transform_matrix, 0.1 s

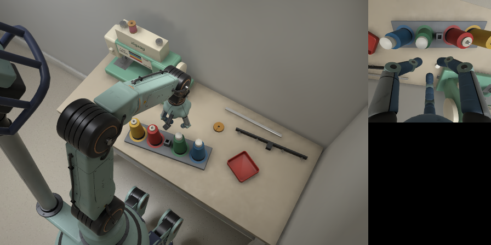R 373 -4 175, 0 1 -100, 29 96 1, 36, tips 0 -26 147, 23 13 147, -22 13 147. Base. Camera -53 -358 1230, 36 28 -89, 56 -83 -3
matrix: -0.956 0.293 -0.003 0.373 0.293 0.956 0.008 -0.004 0.005 0.006 -1.000 0.175; gripper: 0.036; thumb: 0.000 -0.026 0.147; index: 0.023 0.013 0.147; middle: -0.022 0.013 0.147
base: 0.000 0.000 0.000

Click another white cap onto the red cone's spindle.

matrix: -0.956 0.294 0.001 0.407 0.294 0.956 0.013 0.019 0.003 0.012 -1.000 0.148; index: 0.023 0.014 0.146
